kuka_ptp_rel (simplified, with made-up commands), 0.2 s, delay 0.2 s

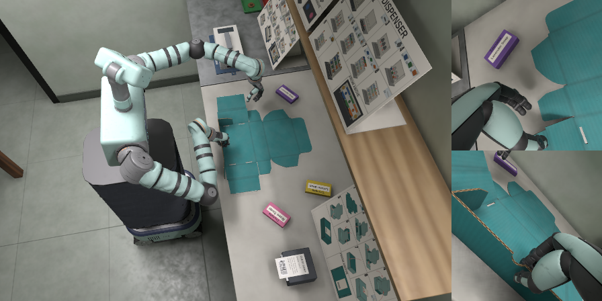R joints 57 29 -63 123 70 -135 137, 412 -27 50, 0 0 -100, 100 -5 0, 0, tips 13 31 104, 18 40 105, 3 41 104. L joints 83 42 -65 65 115 -107 101, 590 165 100, -50 -28 -82, -72 -39 57, 44, tips 12 -11 104, 17 -67 105, 3 -68 105. Torso joints 219. Base. Camera 359 -894 1526, 4 49 -87, 99 -15 -4

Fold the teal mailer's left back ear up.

R: PTP_REL {A1 0.86, A2 -0.03, A3 0.98, A4 0.90, A5 2.99, A6 -2.61, A7 1.78}
L: PTP_REL {A1 -1.38, A2 -2.98, A3 0.28, A4 -5.55, A5 -3.25, A6 2.89, A7 -4.44}
L: GRIP(43.7)
